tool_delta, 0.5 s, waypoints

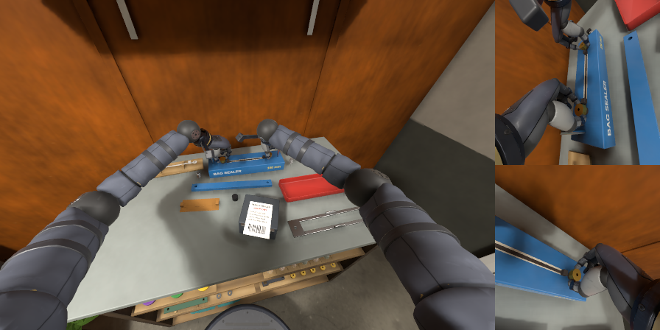R 95 474 582, 20 98 4, 5 -5 100, 12, tips 16 28 124, 15 67 126, 7 44 74, -10 40 66, -21 39 60. L -108 473 547, -7 98 18, -81 5 -58, 11, tips 15 -28 125, 15 -65 126, 6 -43 74, -10 -40 66, -21 -39 59. Base. Head 0 43. Camera 546, 0 68 73, 100 0 0

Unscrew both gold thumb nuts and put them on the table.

R499499501482505406488t500516496i502483495m500500494r500500495l501501495 L500499500482495406489t502482494i503518494m500500495r500500495l500500495 B500500500 E501500
